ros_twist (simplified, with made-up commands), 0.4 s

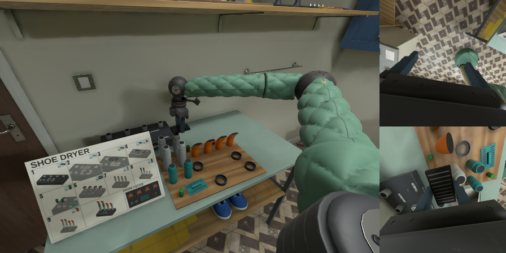R 714 -409 217, -1 0 -100, -98 20 1, 49. L 528 693 540, 0 0 -100, 0 -100 0, 110. Base. Head -35 33. Camera 131 -51 664, 68 -49 -54, -58 -81 0

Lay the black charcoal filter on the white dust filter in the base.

right_twist: {linear: {x: 0.231, y: 0.167, z: -0.005}, angular: {x: 0.01, y: 0.00, z: 0.05}}
right_gripper: {position: 0.038}
left_twist: {linear: {x: 0.000, y: 0.002, z: -0.001}, angular: {x: 0.00, y: 0.00, z: 0.00}}
left_gripper: {position: 0.110}
cmd_vel: {linear: {x: 0.000, y: 0.000}, angular: {z: 0.000}}
head: {pan: 0.00, tilt: 0.00}
